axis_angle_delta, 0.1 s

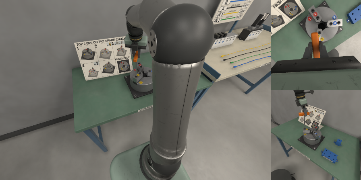R 548 -93 1108, 20 -13 -97, -53 -85 0, 19. Camera 4 123 1486, 60 -23 -77, -36 -93 0

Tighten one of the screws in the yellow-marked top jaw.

position: 0.0 0.0 -0.1; gripper: 0.0
